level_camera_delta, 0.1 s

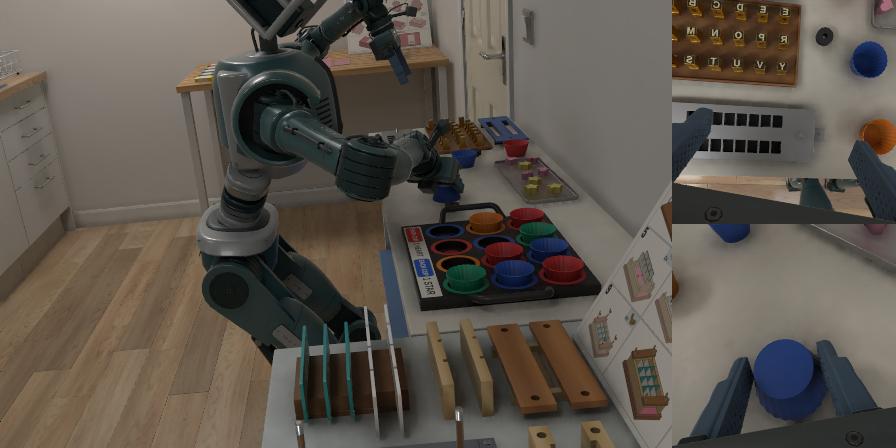R 187 516 1534, 38 61 69, 87 0 -49, 52. L 142 335 1911, 37 93 -6, -15 -1 -99, 110. Base. Camera 1403, -4 35 94, 100 10 0

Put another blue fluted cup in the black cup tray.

R500498500500500500497 B500500500
